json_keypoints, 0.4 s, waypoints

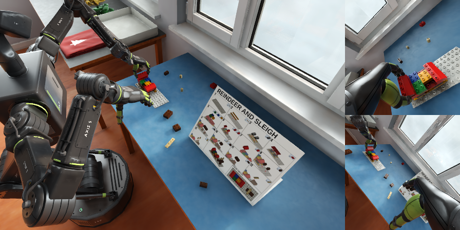R 382 -244 336, 0 0 -100, 83 56 0, 96, tips 15 -12 123, 21 106 124, 4 106 125, -13 107 122, -28 104 102. L 496 281 83, 0 0 -100, -96 -26 0, 57, tips 15 -11 125, 24 -84 126, 6 -84 125, -10 -43 56, -22 -42 51. Base. Camera 380 -759 875, 18 63 -75, 95 -30 -2
{"right": {"points": [382.1, -243.6, 456.1, 334.0, -276.7, 336.3, 429.9, -211.3, 335.9], "thumb": [15.0, -12.0, 123.1], "index": [21.1, 105.7, 124.2], "middle": [4.0, 106.3, 125.3], "ring": [-12.5, 106.7, 121.6], "little": [-28.1, 104.4, 102.2]}, "left": {"points": [495.8, 281.4, 202.9, 458.8, 270.8, 82.8, 533.5, 291.2, 82.9], "thumb": [15.2, -11.5, 124.6], "index": [23.8, -84.0, 125.6], "middle": [5.9, -83.9, 125.2], "ring": [-9.9, -43.2, 55.7], "little": [-21.7, -41.8, 50.6]}, "base": [0.0, 0.0, 0.000]}

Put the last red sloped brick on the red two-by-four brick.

{"right": {"points": [381.6, -243.8, 456.2, 333.7, -276.8, 336.3, 429.5, -211.4, 336.1]}, "left": {"points": [495.4, 281.4, 195.5, 465.6, 272.8, 75.5, 525.9, 289.2, 75.6], "thumb": [18.1, -46.6, 116.5], "index": [23.4, -66.0, 123.6], "middle": [6.1, -65.3, 121.3], "ring": [-10.0, -43.5, 55.6], "little": [-21.4, -41.8, 50.5]}, "base": [-0.2, 0.0, 0.001]}
